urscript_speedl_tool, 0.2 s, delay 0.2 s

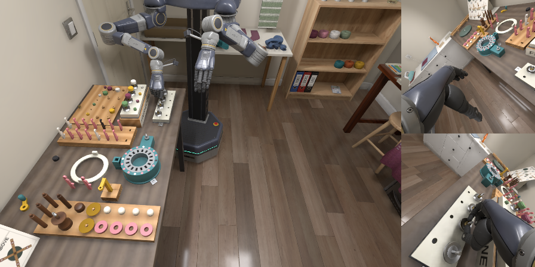R -211 740 985, 0 100 0, 5 0 -100, 2, tips 17 34 106, 18 58 108, 6 45 64, -10 42 58, -22 41 52. L 7 532 831, 0 100 0, 27 0 96, 96, tips 15 12 123, 21 -106 124, 4 -106 125, -13 -107 122, -28 -104 102. Base. Camera 1629, 1 72 69, 100 -1 0

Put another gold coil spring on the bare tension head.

speedl(in_tool([0.000, 0.000, 0.000, 0.00, 0.00, 0.00]), a=5) # right
rq_move(224) # right
set_thumb([0.000, -0.017, 0.005]) # right
set_index([-0.005, 0.027, -0.002]) # right
set_middle([0.000, -0.003, 0.010]) # right
set_ring([0.000, -0.006, 0.008]) # right
set_little([0.000, 0.000, 0.000]) # right
speedl(in_tool([0.000, 0.000, 0.000, 0.00, 0.00, 0.00]), a=5) # left
rq_move(0) # left
set_thumb([0.000, 0.000, 0.000]) # left
set_index([0.000, 0.000, 0.000]) # left
set_middle([0.000, 0.000, 0.000]) # left
set_ring([0.000, 0.000, 0.000]) # left
set_little([0.000, 0.000, 0.000]) # left
set_base([0.000, 0.000, 0.00])
